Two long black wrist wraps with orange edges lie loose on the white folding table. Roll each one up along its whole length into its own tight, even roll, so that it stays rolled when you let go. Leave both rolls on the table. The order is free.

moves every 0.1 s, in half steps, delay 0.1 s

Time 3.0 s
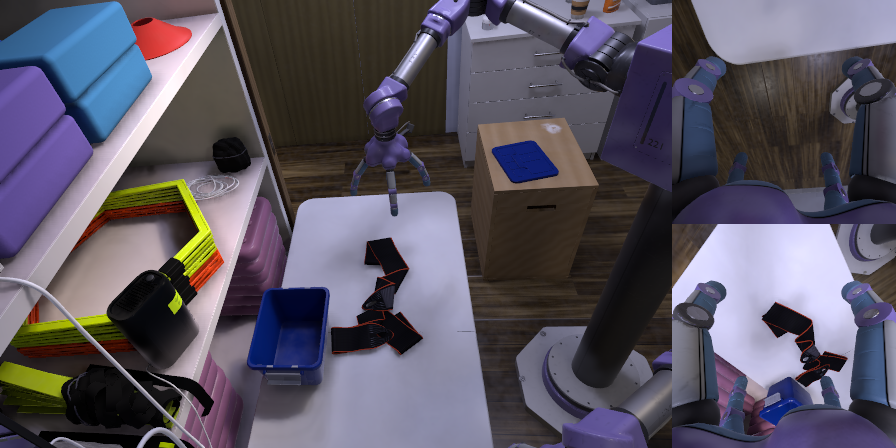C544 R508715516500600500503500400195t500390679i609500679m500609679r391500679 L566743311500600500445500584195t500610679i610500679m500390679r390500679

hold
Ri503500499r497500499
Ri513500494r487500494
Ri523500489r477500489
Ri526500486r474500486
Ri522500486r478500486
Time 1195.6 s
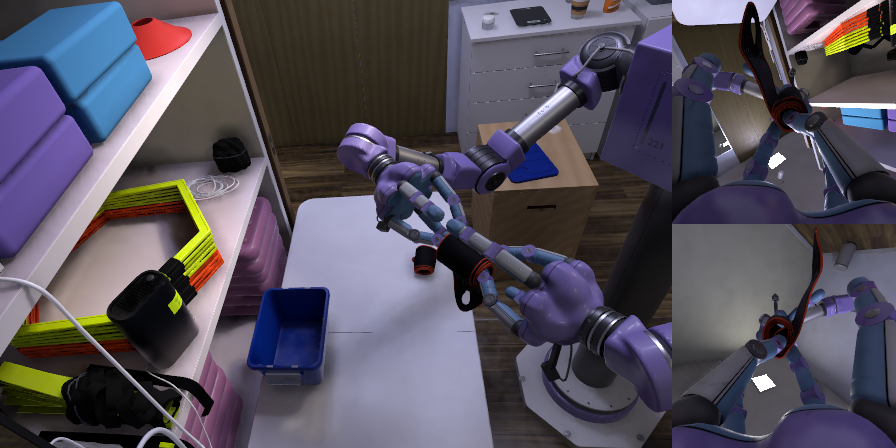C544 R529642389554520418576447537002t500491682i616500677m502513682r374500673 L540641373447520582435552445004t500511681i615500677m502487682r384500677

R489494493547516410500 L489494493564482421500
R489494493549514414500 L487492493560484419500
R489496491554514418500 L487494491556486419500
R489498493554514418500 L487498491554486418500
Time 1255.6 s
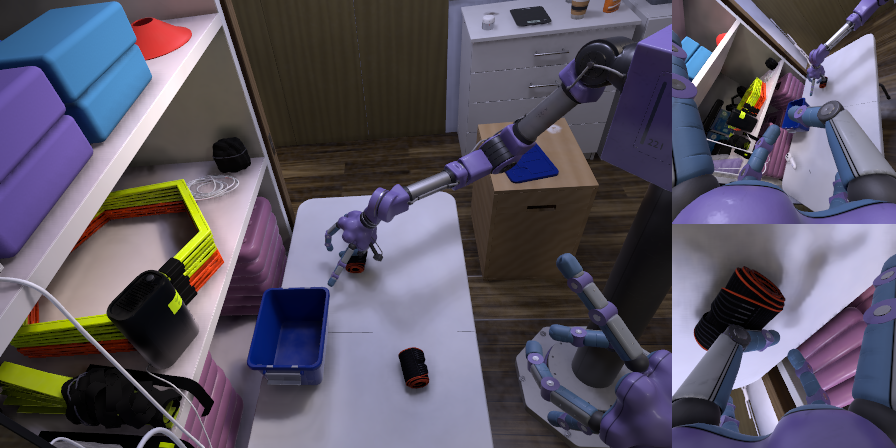C544 R460766503437577511424436514024t500478679i644500660m500522679r354500658 L553642337447523581584508553024t500522679i646500657m500478679r354500658

R500492500
R500492502
R500490500
R498486500
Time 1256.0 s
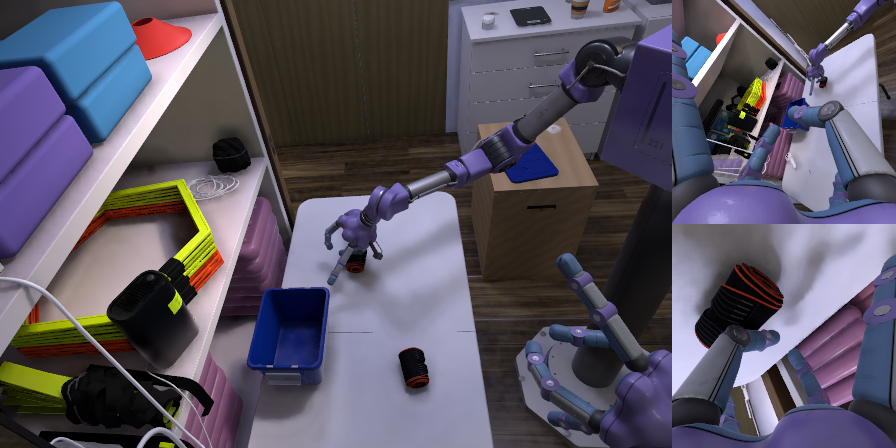C544 R460765504437577511424436514024t500478679i644500660m500522679r354500658 L553642337447523581584508553024t500522679i646500657m500478679r354500658

R498478500
R500470500
R500464500
R500464500
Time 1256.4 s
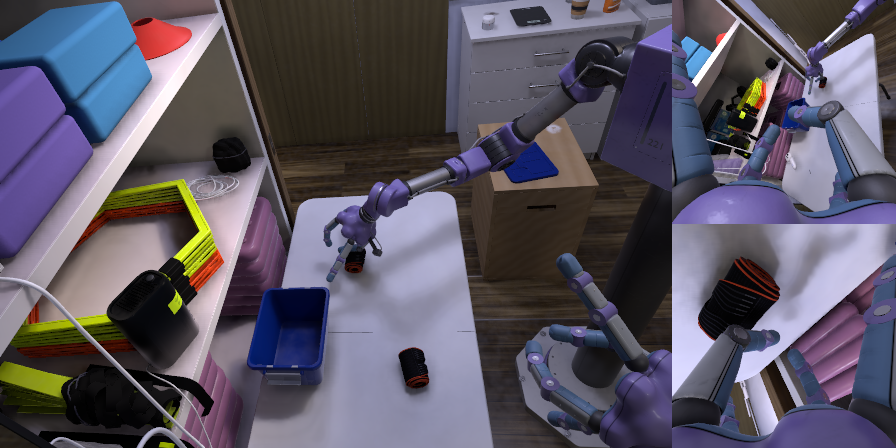C544 R460761504437577511424436514024t500478679i644500660m500522679r354500658 L553642337447523581584508553024t500522679i646500657m500478679r354500658

R500470500
R500484500
hold
R500500500
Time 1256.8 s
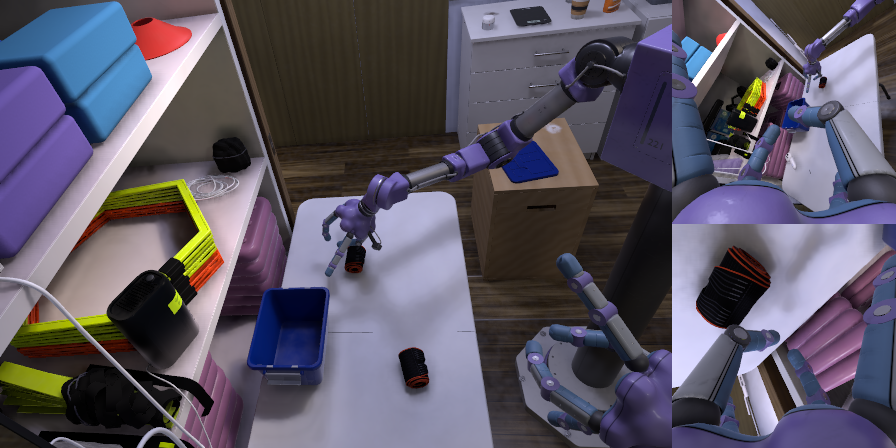C544 R460754504437577511424436514024t500478679i644500660m500522679r354500658 L553642337447523581584508553024t500522679i646500657m500478679r354500658

hold
hold
R502490500500500498500t500488500m500512500 Lt500512500m500488500
R508478499500500494500t500482500m500518500 Lt500518500m500482500
R516462497499500492500
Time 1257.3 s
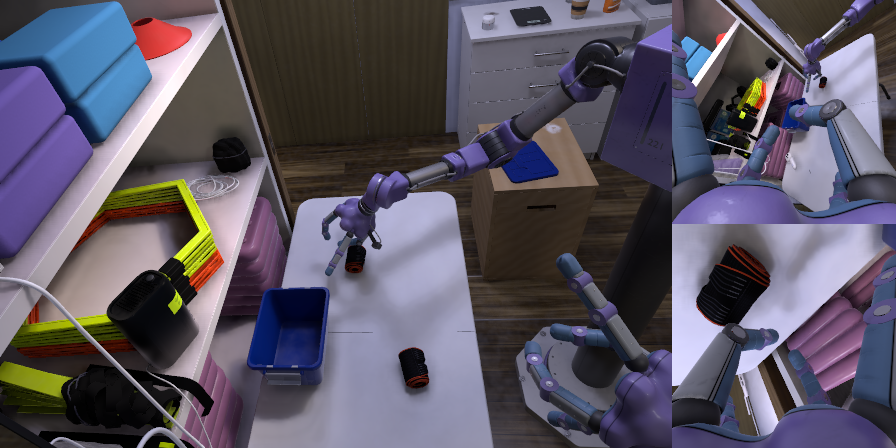C544 R460753504438578511424437514035t500472679i644500660m500526678r354500658 L553642337447523581584508553035t500528679i646500657m500474679r354500658

R524452496497500490500
R532448495497500488500
R538448495499500486500
R542448495499500486500
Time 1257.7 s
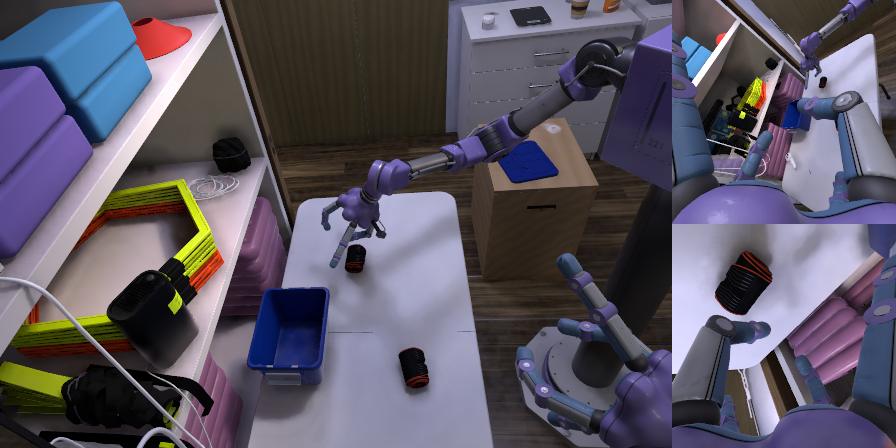C544 R467743503444582510419443514059t500460679i644500660m500539679r354500658 L553642337447523581584508553059t500540679i646500657m500461679r354500658

R544448495497500486500
R548448494497500486500
R550450494497500486500
R554450494499500486500
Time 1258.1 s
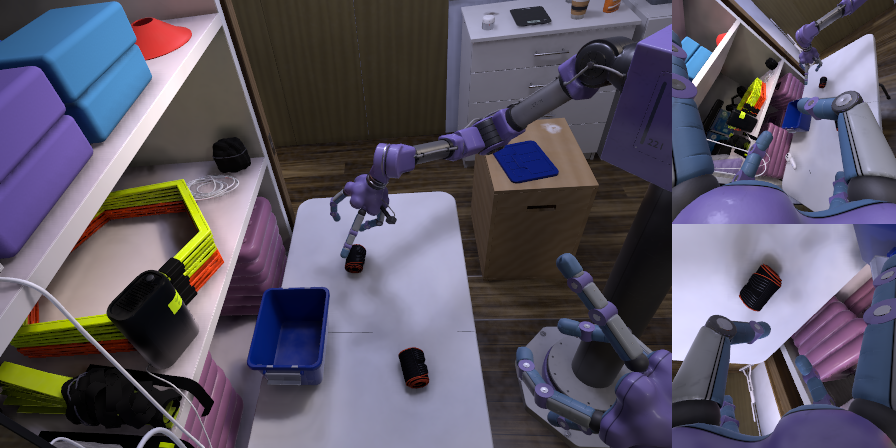C544 R476732501451587508415450515060t500460679i644500660m500540679r354500658 L553642337447523581584508553060t500540679i646500657m500460679r354500658

R556448494499500486500
R558448491499500486500
R558450493499500486500
R550460494497500488500
